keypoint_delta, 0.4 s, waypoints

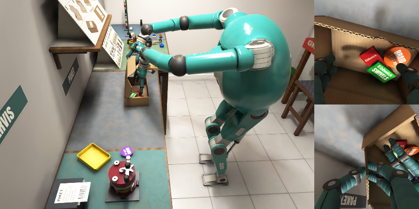R -167 686 1233, -44 78 -44, 79 11 -60, 0, tips 0 -8 144, 12 7 146, -12 6 146. L -115 777 1121, -25 97 2, 28 9 -96, 115, tips 0 66 146, 12 -67 147, -12 -65 147. Base. Camera 838, 0 63 77, 100 0 0

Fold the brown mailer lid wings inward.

R500499500t500518490i500486493m500486493 L555455466452491531488489485t500490500i500519500m500517500 B500500500
